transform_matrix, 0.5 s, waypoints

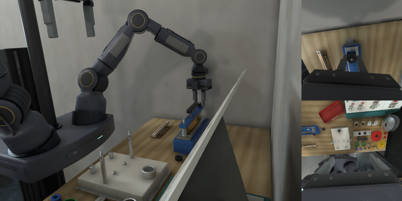R 360 -182 478, 0 0 -100, 0 -100 0, 110. L 500 427 136, 0 0 -100, 97 -23 0, 29. Base. Camera 765 -595 445, -44 86 -26, 90 44 -7
right matrix: 1.000 0.000 -0.002 0.360 0.000 -1.000 -0.001 -0.182 -0.002 0.001 -1.000 0.478; gripper: 0.110
left matrix: 0.227 0.974 0.002 0.500 0.974 -0.227 -0.002 0.427 -0.002 0.002 -1.000 0.136; gripper: 0.029
base: 0.000 0.000 0.000

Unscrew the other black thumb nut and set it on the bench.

right matrix: 1.000 0.000 -0.001 0.360 0.000 -1.000 -0.001 -0.182 -0.001 0.001 -1.000 0.478
left matrix: -0.758 0.652 0.003 0.500 0.652 0.758 -0.001 0.428 -0.003 0.001 -1.000 0.136; gripper: 0.019
